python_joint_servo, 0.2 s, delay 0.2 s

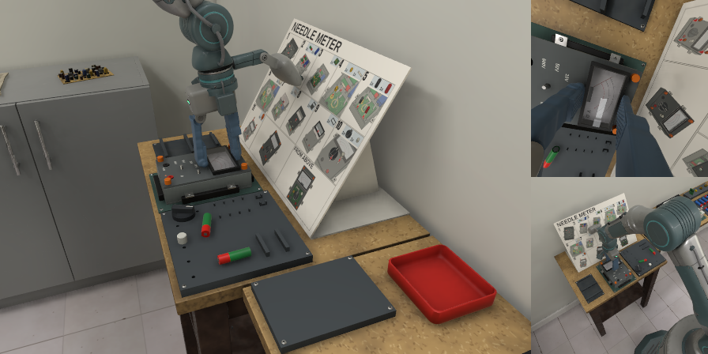R joints 7 43 96 -2 35 96, 639 -84 43, 11 -3 -99, 97 -21 12, 53. Torso joints 162. Base. Camera 282 -766 431, 46 73 -50, 84 -55 -3
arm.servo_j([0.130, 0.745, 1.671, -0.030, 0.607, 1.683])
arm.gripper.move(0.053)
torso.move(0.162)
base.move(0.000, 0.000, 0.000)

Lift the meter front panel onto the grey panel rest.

arm.servo_j([0.132, 0.715, 1.670, -0.024, 0.636, 1.676])
arm.gripper.move(0.050)
